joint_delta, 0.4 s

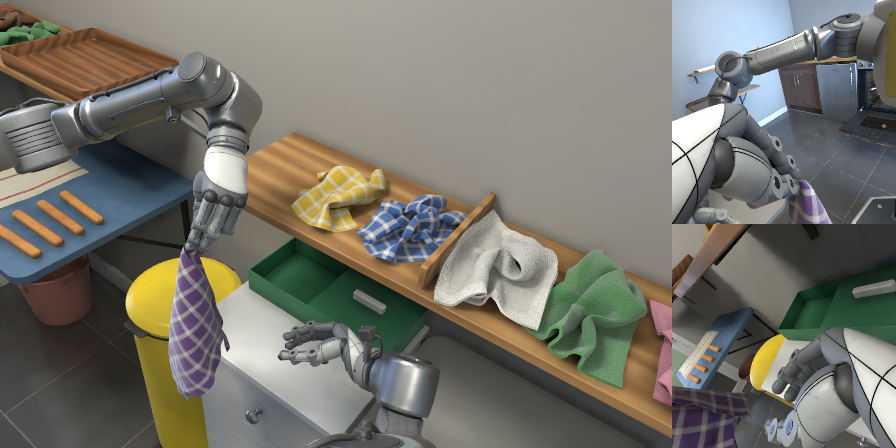R joints 75 57 -116 77 18 51 141, 624 -155 930, -58 75 -31, 81 51 -29, 26, tips 15 30 134, 26 71 135, 7 72 135, -11 43 71. L joints 78 29 -42 80 130 -95 -33, 544 -33 1131, -47 -3 -88, 40 89 -24, 0, tips 18 -45 135, 26 -56 136, 7 -52 136, -11 -46 60. Torso joints 725. Base. Camera 211 -571 1637, 62 51 -60, 67 -74 7

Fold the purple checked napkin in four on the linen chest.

R500500500500500500500499t499500500m500499500r500500500 L500500500500500500500501t503476490i497512495m498511494r500500500 B500500500
